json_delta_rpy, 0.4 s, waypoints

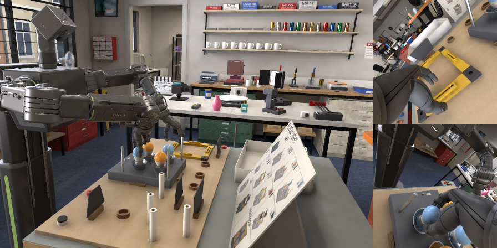R 465 -75 113, 0 0 -100, -56 83 0, 40, tips 12 11 105, 20 64 105, 5 64 106, -8 33 55, -18 33 50. L 498 254 58, 0 0 -100, -100 2 0, 50, tips 12 -8 104, 20 -70 105, 5 -70 105, -8 -34 56, -18 -32 50. Base. Camera 859 -964 476, -23 94 -26, 97 25 3

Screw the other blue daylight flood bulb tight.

{"right": {"position": {"x": 0.2, "y": -0.3, "z": -0.8}, "rotation": {"roll": -0.2, "pitch": 0.2, "yaw": -28.3}, "grip": 0.29, "thumb": {"thumb_x": 1.9, "thumb_y": 15.3, "thumb_z": -3.1}, "index": {"index_x": -1.0, "index_y": -5.5, "index_z": -0.9}, "middle": {"middle_x": 0.5, "middle_y": -7.0, "middle_z": -2.1}, "ring": {"ring_x": 0.0, "ring_y": 0.0, "ring_z": -2.0}, "little": {"little_x": 0.0, "little_y": 0.0, "little_z": -2.0}}, "left": {"position": {"x": -0.2, "y": 0.2, "z": 0.1}, "grip": 0.61, "thumb": {"thumb_x": 0.1, "thumb_y": 0.1, "thumb_z": 0.2}, "index": {"index_x": 0.0, "index_y": 0.2, "index_z": 0.0}, "middle": {"middle_x": 0.0, "middle_y": 0.2, "middle_z": 0.0}, "ring": {"ring_x": -0.3, "ring_y": -0.2, "ring_z": -0.8}, "little": {"little_x": 0.2, "little_y": 0.0, "little_z": 0.1}}, "base": {"forward": 0.1, "left": 0.0, "turn_left": 0.0}}
